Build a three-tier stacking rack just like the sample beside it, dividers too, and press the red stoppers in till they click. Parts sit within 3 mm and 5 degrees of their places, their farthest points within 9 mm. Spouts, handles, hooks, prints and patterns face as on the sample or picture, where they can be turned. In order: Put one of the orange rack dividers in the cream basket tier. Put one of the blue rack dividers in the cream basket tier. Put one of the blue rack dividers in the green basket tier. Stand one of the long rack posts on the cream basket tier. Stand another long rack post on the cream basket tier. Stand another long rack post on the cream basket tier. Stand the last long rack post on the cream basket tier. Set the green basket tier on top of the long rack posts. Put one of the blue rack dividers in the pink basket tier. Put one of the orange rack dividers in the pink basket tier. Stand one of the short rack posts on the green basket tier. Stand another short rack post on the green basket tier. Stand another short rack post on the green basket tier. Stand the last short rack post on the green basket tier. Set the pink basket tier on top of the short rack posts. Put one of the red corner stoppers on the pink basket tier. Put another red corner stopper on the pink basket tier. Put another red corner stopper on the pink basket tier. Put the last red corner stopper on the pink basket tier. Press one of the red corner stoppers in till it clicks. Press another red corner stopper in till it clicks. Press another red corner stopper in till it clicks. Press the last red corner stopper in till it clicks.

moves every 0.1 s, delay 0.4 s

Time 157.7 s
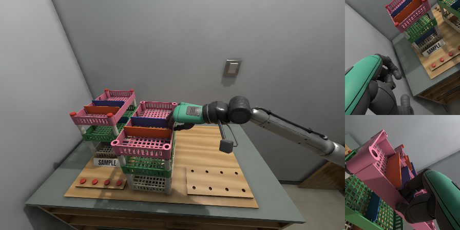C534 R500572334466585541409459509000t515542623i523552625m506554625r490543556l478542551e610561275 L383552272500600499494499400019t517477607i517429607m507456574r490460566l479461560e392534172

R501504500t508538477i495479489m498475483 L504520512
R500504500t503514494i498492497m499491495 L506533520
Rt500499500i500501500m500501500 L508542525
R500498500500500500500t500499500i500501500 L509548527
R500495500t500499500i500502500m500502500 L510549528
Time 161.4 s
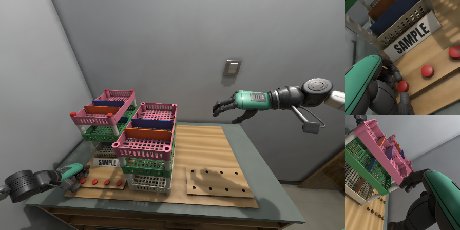C534 R549563340466585541409459509070t515504624i523589625m506589625r490541566l479539559e625534246 L399637317501600499494499400011t518472607i518435607m507456574r490460566l479461560e369544226

Lt500497498i501504497m500500499r500500498l500500499
Lt500494497i501506496m500500497r500500497l501500497
Lt501493497i501507497
L500497500t501493497i502508497m500500497r500500497l501499497
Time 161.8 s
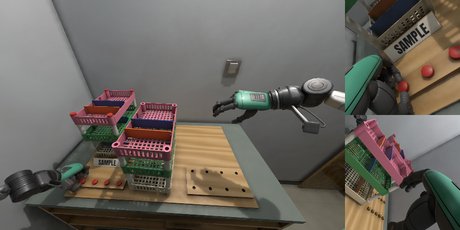C534 R549563340466585541409459509070t515504624i523589625m506589625r490541566l479539559e625534246 L399637317501600499494500400009t517472607i518438608m507456574r490460566l479461560e369544226

L500494500m500500497r500500497
L500492500499500501500i501509496m500500497l500500498
L500491500m500500497r500500497l500500498
L502484502
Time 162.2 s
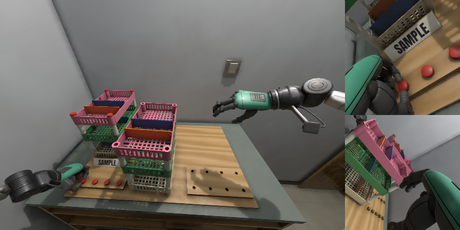C534 R549563340466585541409459509070t515504624i523589625m506589625r490541566l479539559e625534246 L399637317501600499494500400007t518470606i518438608m507456570r490460562l479460556e369544226

L506475503i502509496m500500497r500499497l500499498
L512462506
L518452509m500500497r500499498l500499498
L521446511
